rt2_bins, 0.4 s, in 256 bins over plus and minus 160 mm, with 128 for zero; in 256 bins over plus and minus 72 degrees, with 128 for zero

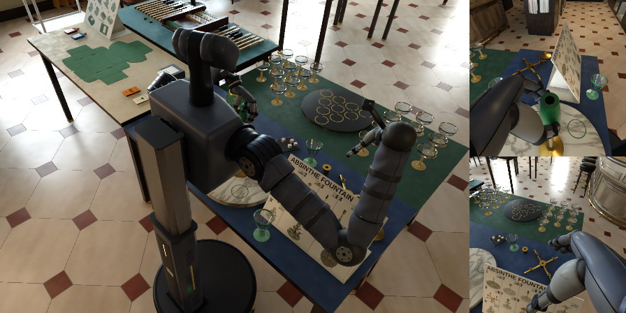R 330 -392 521, -1 50 -87, 100 0 0, 96, tips 15 -12 123, 21 106 124, 4 106 125, -13 107 122, -28 104 102. L 334 103 326, -48 -28 -83, -50 86 0, 30, tips 15 -24 124, 23 -69 125, 6 -70 125, -10 -43 56, -22 -42 51. Base. Camera -463 -666 1193, 50 51 -70, 72 -69 2

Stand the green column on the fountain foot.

0 128 128 128 128 128 128 0 128 128 128 128 128 128 128 128 128 128 128 128 128 128 128 128 128 73 128 128 128 215 128 128 128 128 128 128 128 128 128 128 128 128 128 128 128 128 128 128
